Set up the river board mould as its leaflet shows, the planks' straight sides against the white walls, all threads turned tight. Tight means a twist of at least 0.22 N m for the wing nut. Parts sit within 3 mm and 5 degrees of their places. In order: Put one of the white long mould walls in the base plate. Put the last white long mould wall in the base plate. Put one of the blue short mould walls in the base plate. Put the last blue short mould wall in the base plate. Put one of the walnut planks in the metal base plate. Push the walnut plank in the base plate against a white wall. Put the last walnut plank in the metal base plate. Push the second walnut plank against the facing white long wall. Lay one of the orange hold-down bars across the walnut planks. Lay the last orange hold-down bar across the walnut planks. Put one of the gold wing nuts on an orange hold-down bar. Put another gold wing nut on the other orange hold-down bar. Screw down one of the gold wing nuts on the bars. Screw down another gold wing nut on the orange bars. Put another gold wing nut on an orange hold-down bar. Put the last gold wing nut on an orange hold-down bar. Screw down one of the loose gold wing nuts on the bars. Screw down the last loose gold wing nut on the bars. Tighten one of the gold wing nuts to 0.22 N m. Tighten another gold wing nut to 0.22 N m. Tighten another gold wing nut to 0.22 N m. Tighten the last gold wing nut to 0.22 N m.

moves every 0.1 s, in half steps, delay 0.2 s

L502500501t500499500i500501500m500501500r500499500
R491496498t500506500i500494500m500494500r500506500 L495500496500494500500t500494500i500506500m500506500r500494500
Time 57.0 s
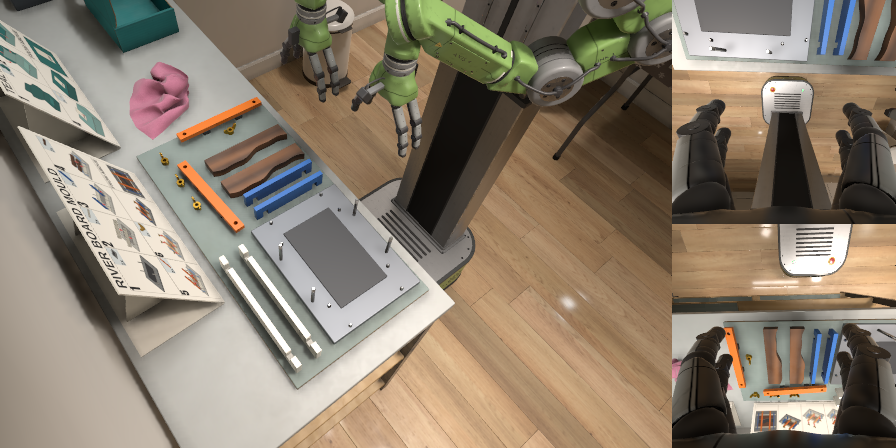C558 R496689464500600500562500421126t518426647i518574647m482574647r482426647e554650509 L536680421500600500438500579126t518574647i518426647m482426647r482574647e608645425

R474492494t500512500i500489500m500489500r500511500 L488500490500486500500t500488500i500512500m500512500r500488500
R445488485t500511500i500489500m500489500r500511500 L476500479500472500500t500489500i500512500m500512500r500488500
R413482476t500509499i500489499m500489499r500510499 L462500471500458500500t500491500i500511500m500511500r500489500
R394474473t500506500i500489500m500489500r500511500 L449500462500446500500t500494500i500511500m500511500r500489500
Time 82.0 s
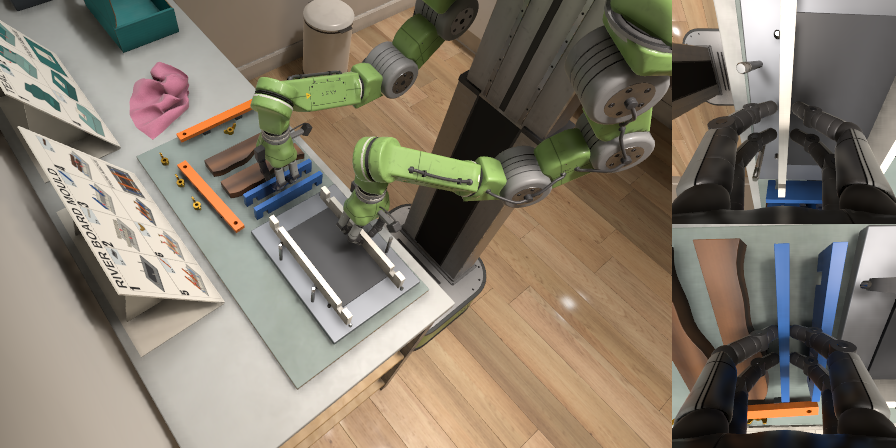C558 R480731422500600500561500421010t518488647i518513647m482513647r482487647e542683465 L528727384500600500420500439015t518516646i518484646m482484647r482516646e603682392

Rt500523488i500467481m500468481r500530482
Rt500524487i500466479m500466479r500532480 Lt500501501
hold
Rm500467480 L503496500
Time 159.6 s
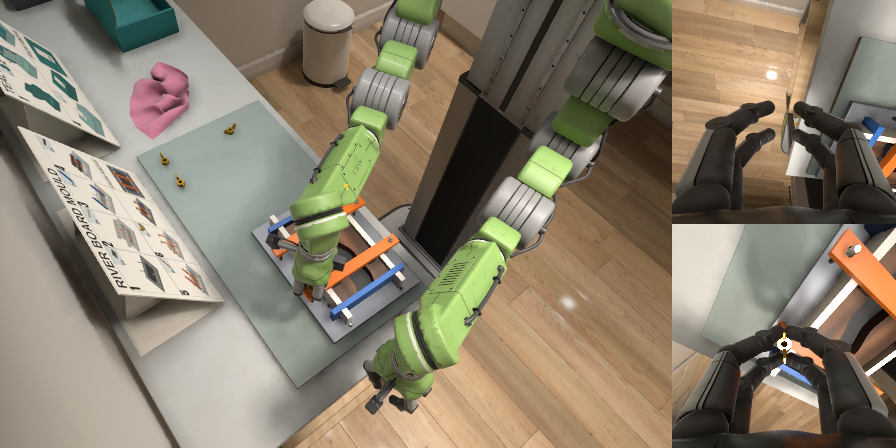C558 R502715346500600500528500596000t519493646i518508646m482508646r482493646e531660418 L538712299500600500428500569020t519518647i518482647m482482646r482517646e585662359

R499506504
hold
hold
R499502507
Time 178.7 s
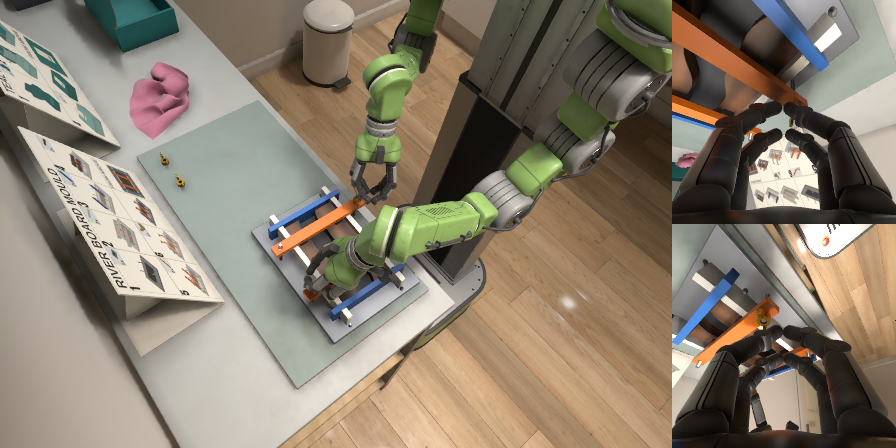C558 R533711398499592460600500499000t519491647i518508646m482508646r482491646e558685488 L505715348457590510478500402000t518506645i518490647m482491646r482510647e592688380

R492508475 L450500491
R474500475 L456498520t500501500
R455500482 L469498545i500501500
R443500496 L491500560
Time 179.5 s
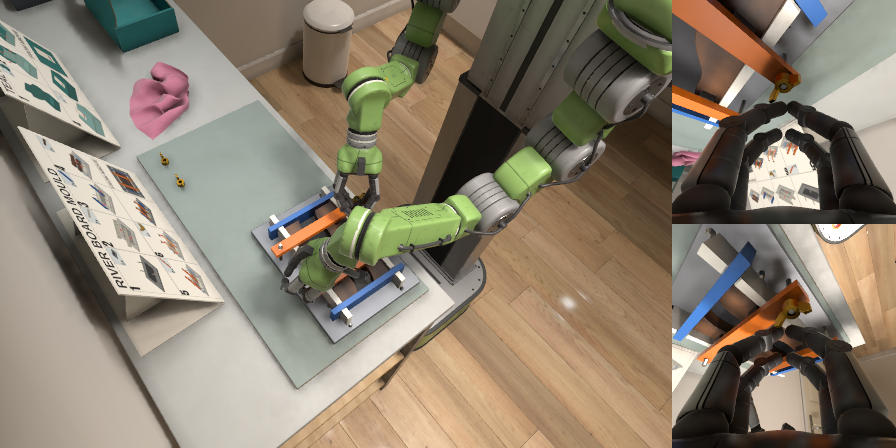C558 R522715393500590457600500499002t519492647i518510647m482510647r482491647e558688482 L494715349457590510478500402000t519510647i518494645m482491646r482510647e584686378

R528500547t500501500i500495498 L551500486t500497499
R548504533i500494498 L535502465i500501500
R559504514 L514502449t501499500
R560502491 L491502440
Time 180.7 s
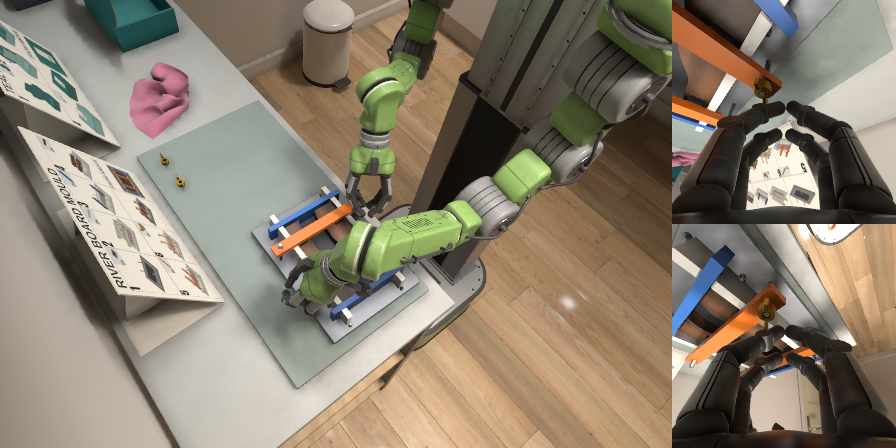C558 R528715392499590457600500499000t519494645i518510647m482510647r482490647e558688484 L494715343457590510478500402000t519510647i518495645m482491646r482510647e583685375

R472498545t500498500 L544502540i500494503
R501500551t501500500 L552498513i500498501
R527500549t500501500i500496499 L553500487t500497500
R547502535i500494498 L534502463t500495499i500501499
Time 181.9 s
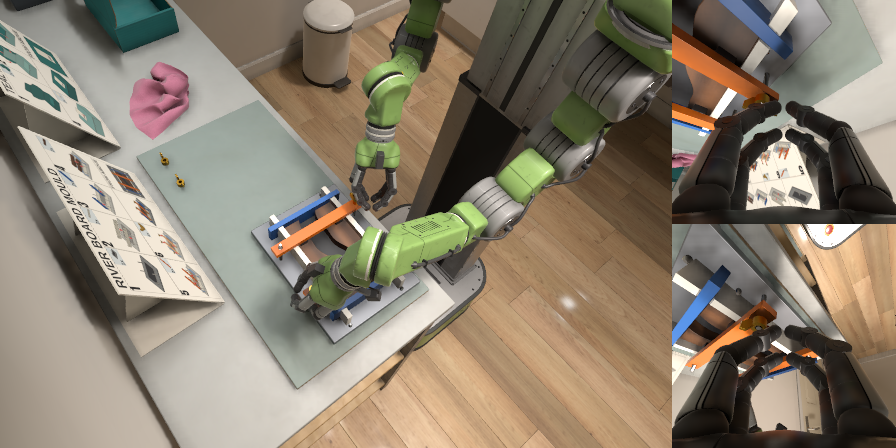C558 R533716397499590457600500499002t519490646i518509646m482510647r482490647e559688489 L499716340457590510478500402003t519509647i518489647m482491646r482510647e584685374

R441500507t500496502 L507502566i500496502
R453500528t500496502 L526504559i500493503
R471500546 L542502544i500493502
R501500551 L545498518i500498500
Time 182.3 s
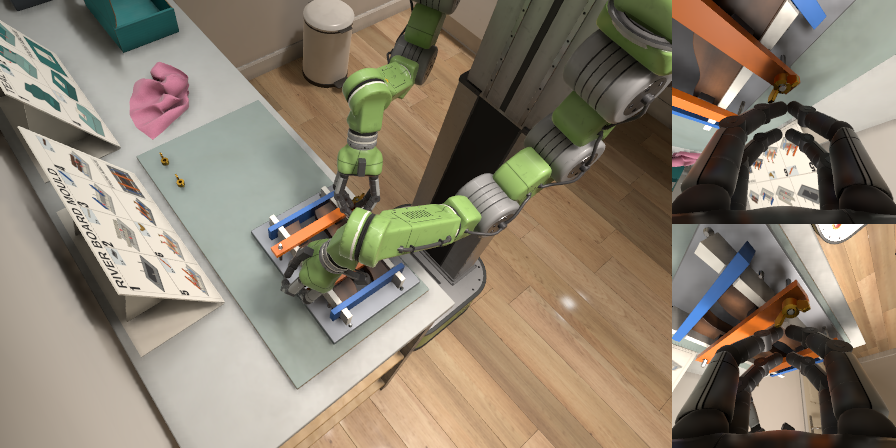C558 R522715392500590457600500499002t518491646i518509646m482510647r482490647e558688481 L494715349457590510478500402000t518510647i518495645m482491646r482510647e584686378

R522500548i500496499 L540500500t500497499
R521502534t500501500i500494498 L522502495i500501499
L510502498t501498499i500501500
Lt501500500
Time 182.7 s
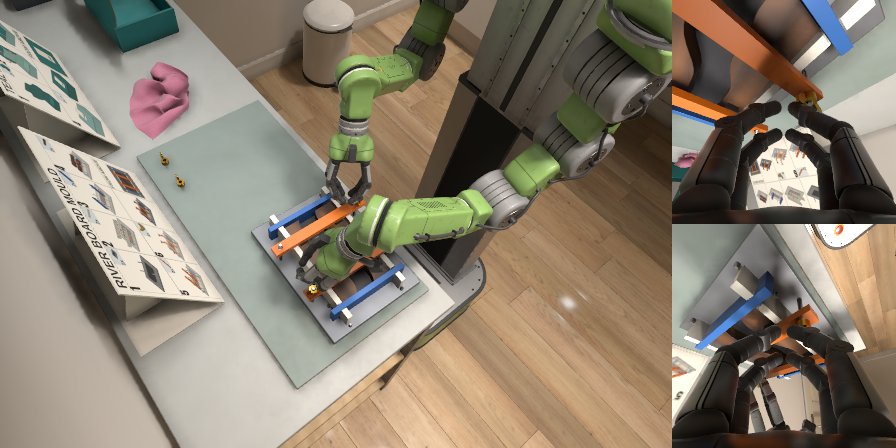C558 R520715401499590456600500499002t518490647i518508646m482510647r482490647e563687486 L502716354457590509478500402004t518510647i518489647m482491646r482510647e592688382

Ri500502501
L501500498
Ri500503501 Lt501502501
R518500500 Lt501503501
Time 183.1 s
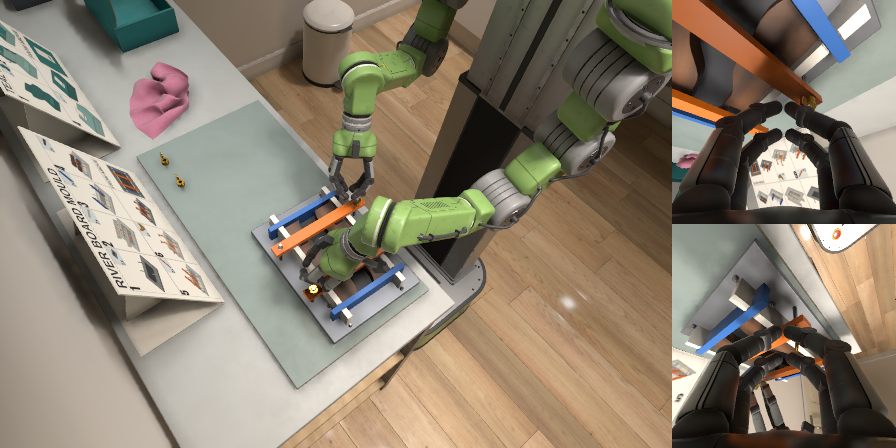C558 R521715403499590456600500499001t518491647i518507646m482510647r482490647e564687488 L502716354457590510478500402001t518507646i518490647m482491646r482510647e592689382

R541500501
R556500496i500504502 Lt500504501
R558502484i500505502
R543500465
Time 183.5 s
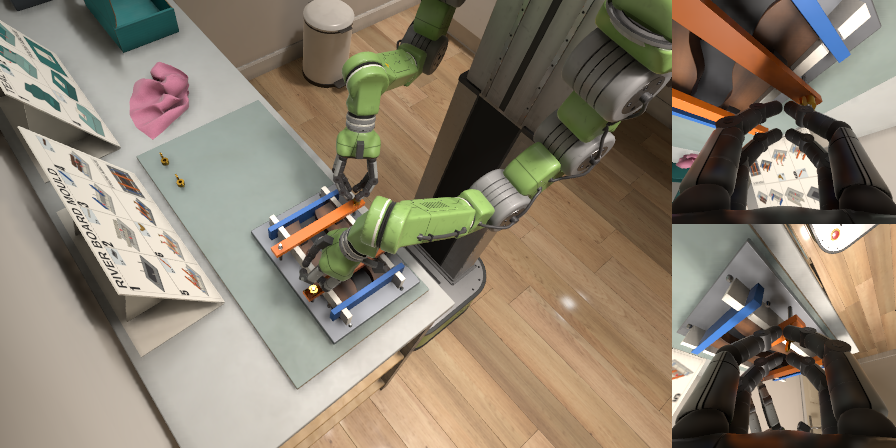C558 R525715403499590456600500499000t518491647i518507645m482510647r482490647e564686491 L502716354457590510478500402001t519507646i518490647m482491646r482510647e592688382

R519500450i500501500 Lt500504501
R492498451t500502499i500499500 Lt500504502
R466498463
R449500480
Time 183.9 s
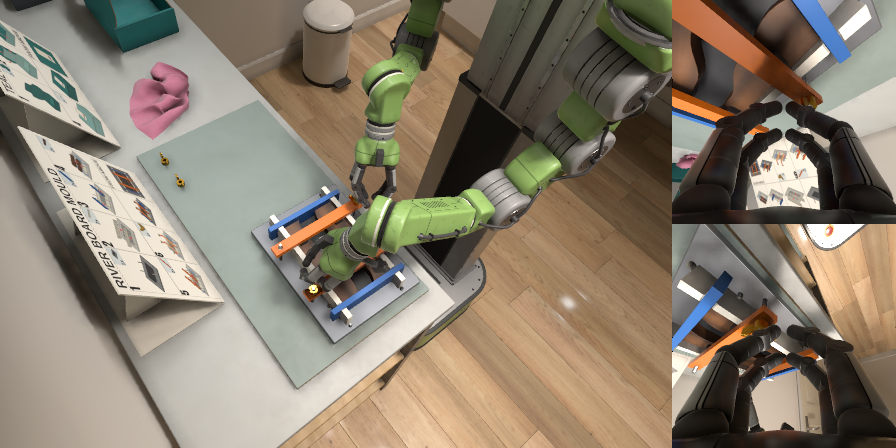C558 R533716399499590457600501499005t519490647i518511647m482510647r482490647e559688491 L503716354457590509478500402002t519509646i518490647m482491646r482510647e592689382

R439500495t499496501
R443502514t500494502
R459502536t500494502
R485500548t500499501
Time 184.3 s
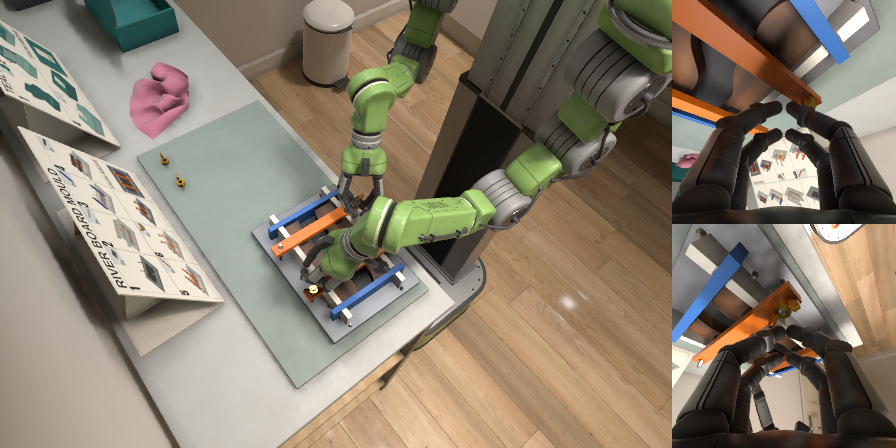C558 R524716392499590457600500499000t518494645i518510647m482510647r482490647e558689482 L503716354457590510478500402003t518509647i518490647m482491646r482510647e592688382

R511500552t500501500i500497499
R535502543i500494498
R553506527i500495498 Lt501505501
R557504507i500501500
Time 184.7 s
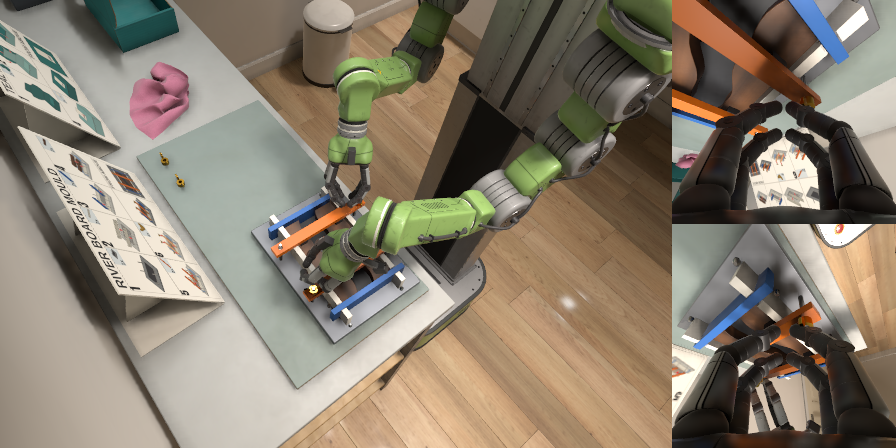C558 R519715399499590456600500499007t518490647i518513648m482510647r482490647e562688485 L503716353457590510478500402002t518509646i518490647m482491646r482510647e592688382

R548500493i500503501
R532500490i500504501 Lt500503501
hold
Ri500502501 Lt499502501
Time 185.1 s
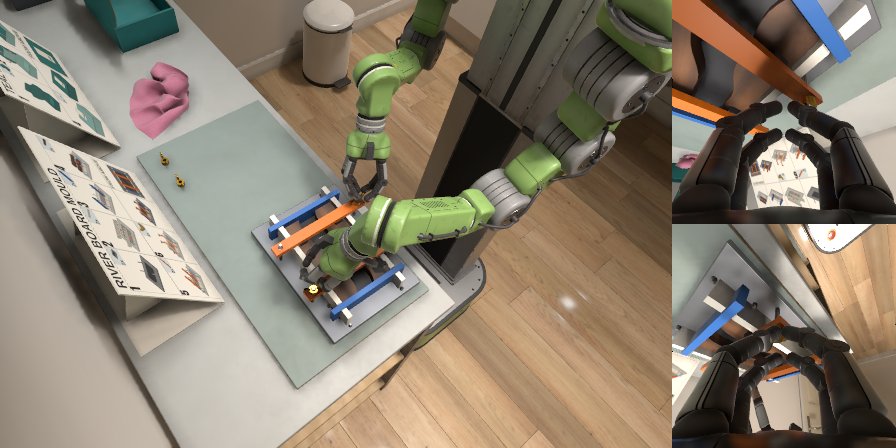C558 R529716403499590457600500499000t518490647i518506645m482510647r482490647e563687493 L503716354457590509478500402005t519511647i518490647m482491646r482510647e592689382

hold
hold
R503482500t500502499 L501482498t500502501
R500466500t500499499i500502500m500502500r500497500 L501466498t500503501i500499500m500498500r500501500
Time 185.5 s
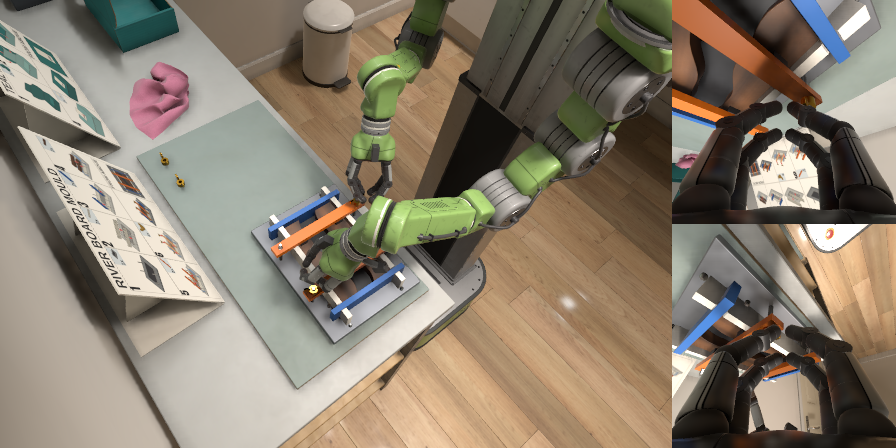C558 R531716402499590456600500499004t518490647i518510647m482510647r482490647e563687494 L503716354457590509478500402004t518511647i518490647m482491646r482510647e592689382

R489466504502498501500t500496499i500505500m500505500r500495500 L500466500498502496500t500501500
R472480508504496501500m500504500 L502480501498502487500t500499499
R440496517507490504500i500503500 L499490502495500475500r500501500
R410508526509486505500 L496498502491500464500
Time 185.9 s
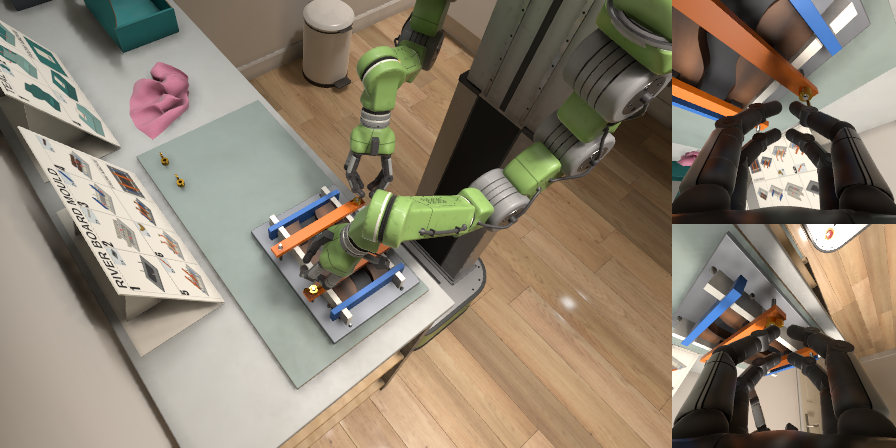C558 R530711402499590457600500499006t519489646i518511647m482511647r482488647e562686492 L503711353458590509478500402007t518513648i518490647m482490646r482510647e590687381

R389516531512484508500 L495504503488500456500t500499500
R379518534513482509500 L495504503489500454500
R375518535513480509500 L497502503493500465500
R377518537513480509500 L500500503495500478500
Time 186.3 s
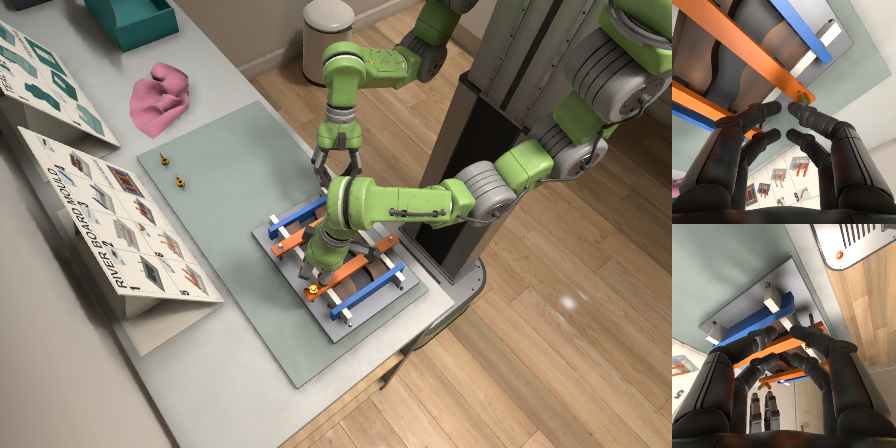C558 R513712407500593462600503509012t519486646i518514647m482514647r482486647e562685481 L503711353481598504478500403006t518511647i518489647m482489646r482511647e580679379

R377518537513480509500 L502500501496500489500
R377518537515480510500
R377518537516480509500
R377518537515480507500
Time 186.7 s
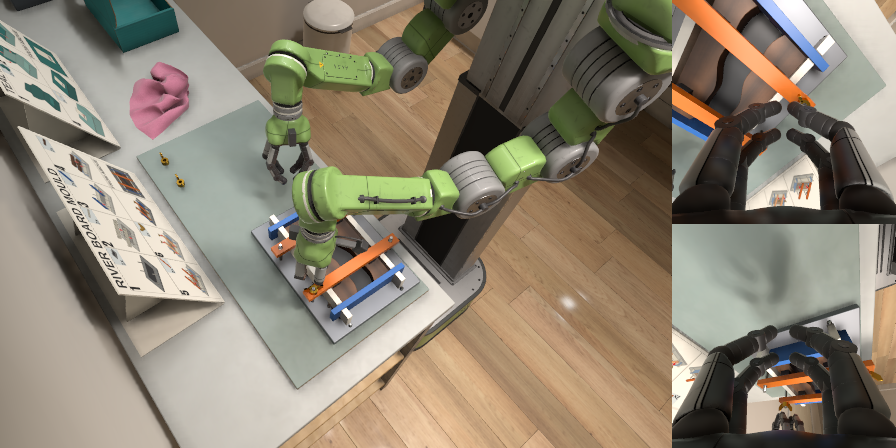C558 R483717415501596472596506526012t519486646i518514647m482514647r482486647e549683469 L502712353499600500478500403005t518511647i518489647m482489646r482511647e572672379

R375518535515480507500
R374520537515480507500
R375520535515480507500
R375518535513480506500
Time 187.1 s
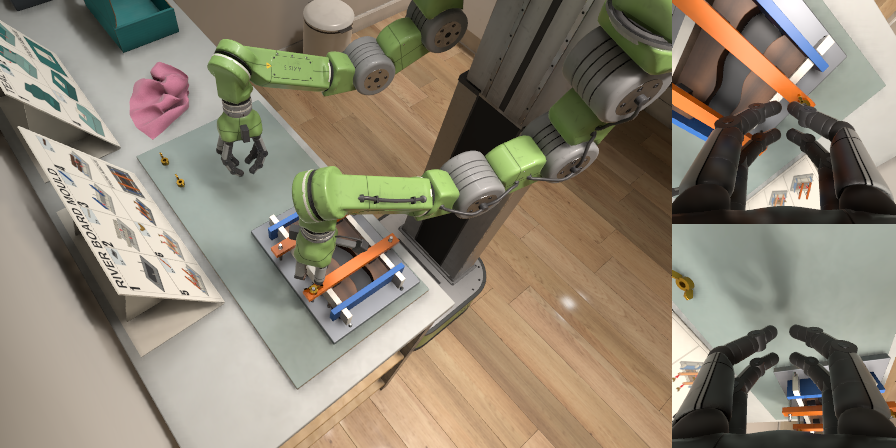C558 R457721423501598482591506540012t519486646i518514647m482514647r482486647e529678462 L502712353499600500478500403005t518511647i518489647m482489646r482511647e572672379

R376516534513480506500
R376516534513480506500
R383516532513480506500
R394516528512482505500
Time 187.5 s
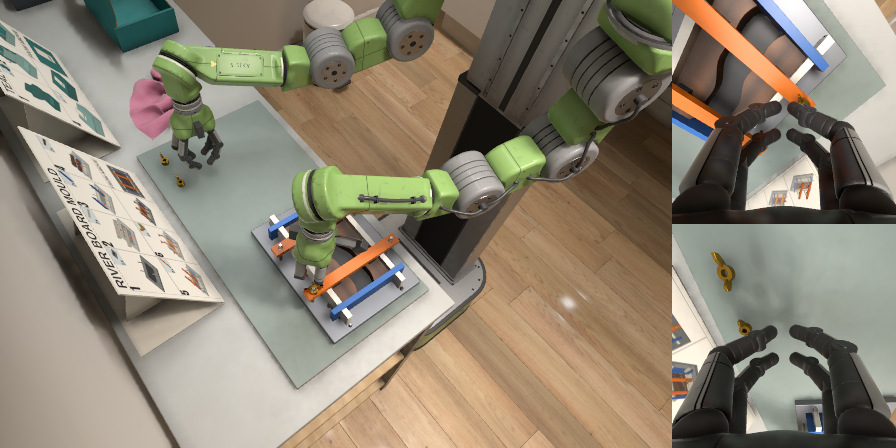C558 R431726431502600492584503554012t519486646i518514647m482514647r482486647e507671458 L502712353499600500478500403005t518511647i518489647m482489646r482511647e572672379

R423510519509488505500
R450504512506492505500 L504498501
R478500505
R494498500502498504500
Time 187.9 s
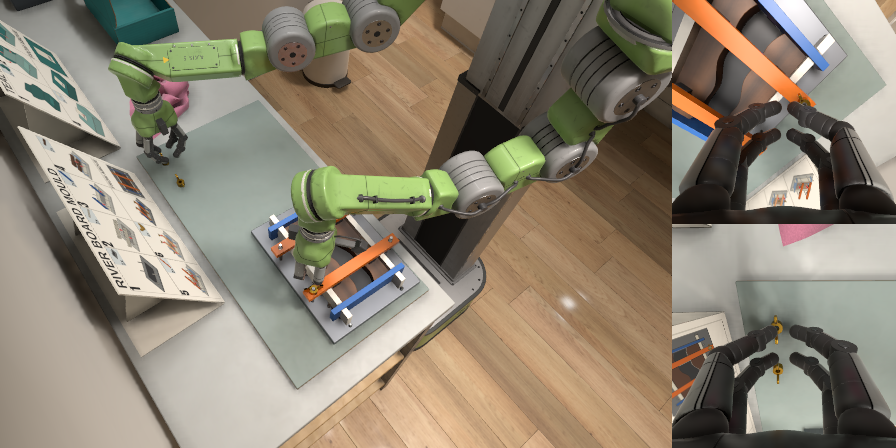C558 R411729436502600499578499563012t519486646i518514647m482514647r482486647e486659455 L502712353499600500478500403005t518511647i518489647m482489646r482511647e572672379

R503498497
R503498497
hold
hold
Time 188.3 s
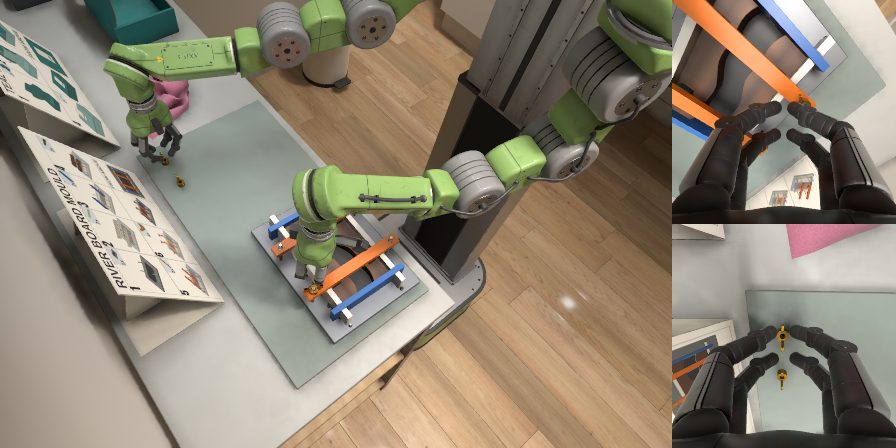C558 R409729437501600500577499564012t519486646i518514647m482514647r482486647e483656455 L502711354499600500478500403005t518511647i518489647m482489646r482511647e573672379

hold
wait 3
R506496500 L504498498
L505498497
hold
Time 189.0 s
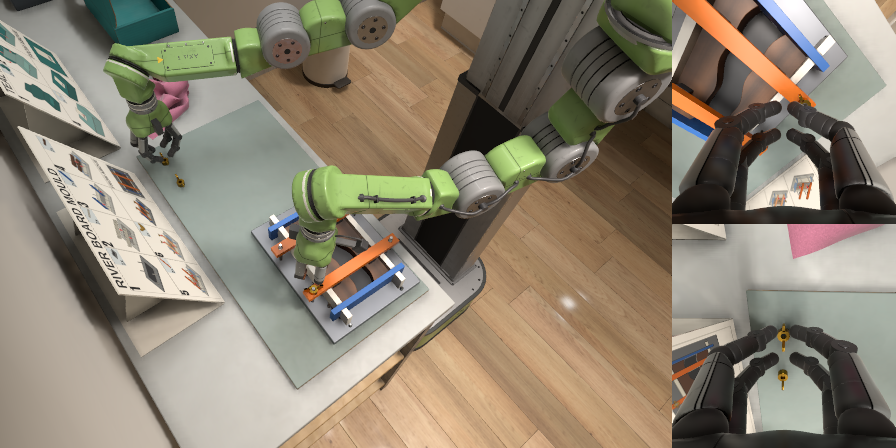C558 R409729437500600500577500564012t519486646i518514647m482514647r482486647e484656455 L502712354499600500478500403005t518511647i518489647m482489646r482511647e572672379

hold
hold
R504508501500504500500
R503520500499506502500 L503500500
R503528500e494496498
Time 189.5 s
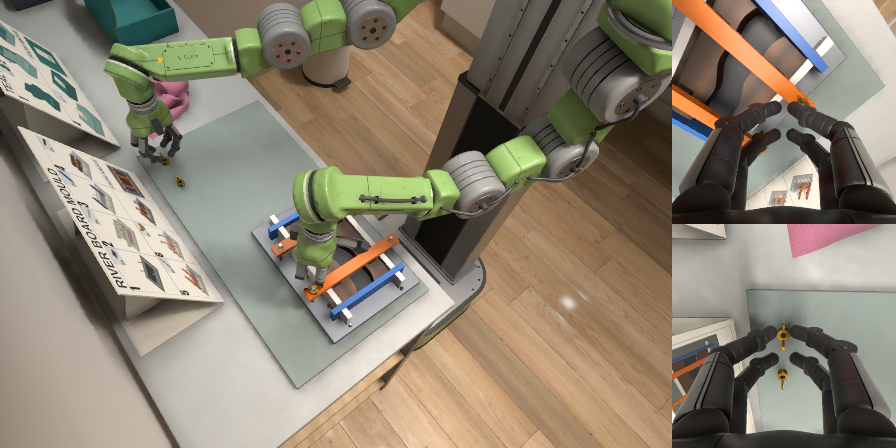C558 R409729437500600500577500564012t519486646i518514647m482514647r482486647e484657455 L503711353499600500478500403005t518511647i518489647m482489646r482511647e573672379

R503526500500502500500t500502501i500497500m500497500r500503500e493492496
R503516500t500504501i500495500m500495500r500505500
Rt500504500i500495500m500495500r500505500
R503496500500500503500t500506500i500494500m500495500r500506500
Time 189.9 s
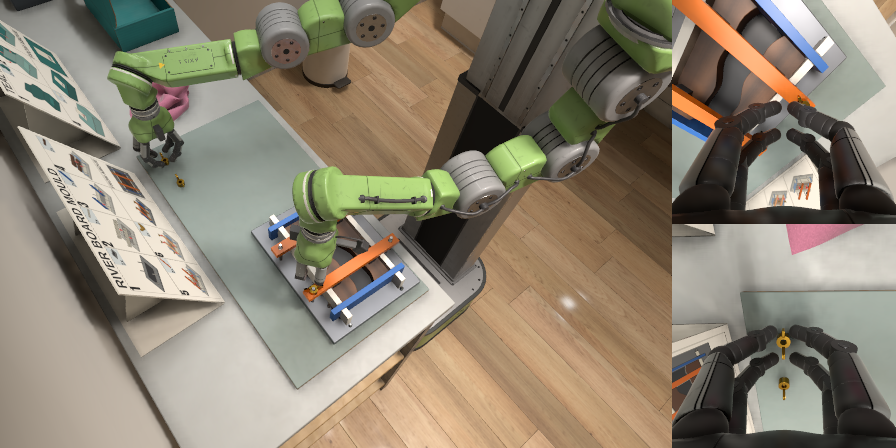C558 R409734437500600500579500562012t519486646i518514647m482514647r482486647e483656455 L503712353499600500478500403005t518511647i518489647m482489646r482511647e573672379

Rt500506500i500494500m500494500r500506500
Rt500505500r500503500
Rt500504497i500493496m500493496r500507496
Rt500508494i500486492m500487492r500514492
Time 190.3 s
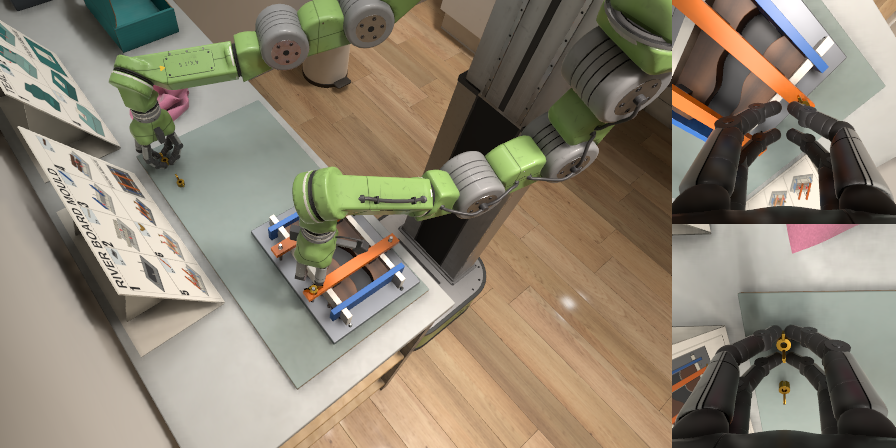C558 R409735437500600500579500562001t519491647i518509647m482509647r482491647e483657454 L503712353499600500478500403005t518511647i518489647m482489646r482511647e573672379

Rt500512493i500481489m500482490r500520489
Rr500518491
Ri500483492
hold
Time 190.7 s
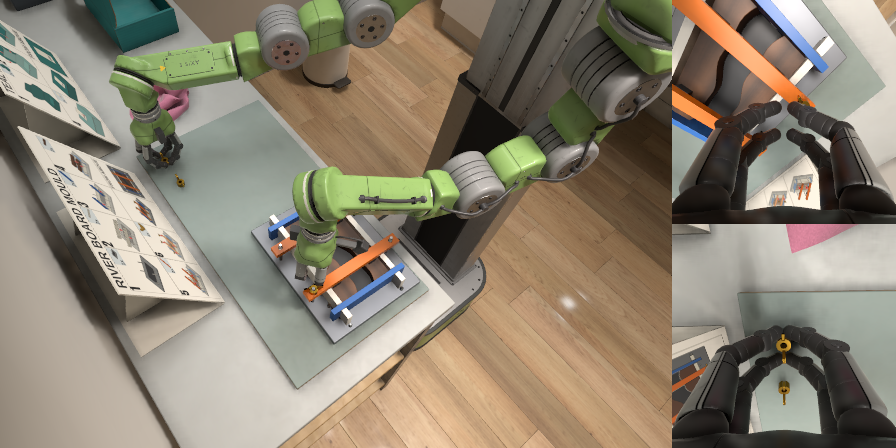C558 R409736437500600500579500562000t519492646i518507646m482507646r482492646e483657454 L503712353499600500478500403005t518511647i518489647m482489646r482511647e573672379

hold
R503498500
hold
hold
